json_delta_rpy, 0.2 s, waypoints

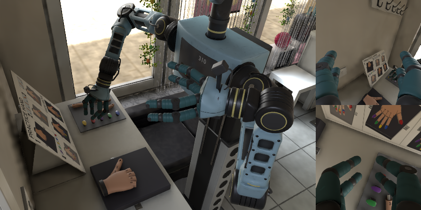R 412 -265 1000, 46 16 -87, 33 -95 0, 26, tips 19 -21 131, 19 21 131, -19 21 131, -19 -21 131. L 411 229 1452, 61 -79 -10, -78 -62 11, 112, tips 19 66 131, 19 -66 131, -19 -66 131, -19 66 131. Base. Camera 695 618 1804, -44 -63 -63, -85 53 6

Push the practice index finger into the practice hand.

{"right": {"position": {"x": -36.8, "y": -67.5, "z": -0.5}, "rotation": {"roll": 0.0, "pitch": 0.1, "yaw": -7.5}, "index": {"index_x": 0.0, "index_y": 0.7, "index_z": 0.0}, "middle": {"middle_x": 0.0, "middle_y": 0.3, "middle_z": 0.1}, "ring": {"ring_x": 0.0, "ring_y": -0.5, "ring_z": 0.8}}, "left": {"position": {"x": 0.1, "y": 0.2, "z": -0.1}, "rotation": {"roll": 0.0, "pitch": 0.0, "yaw": 0.1}}, "base": {"forward": 0.1, "left": -0.1, "turn_left": 0.0}}
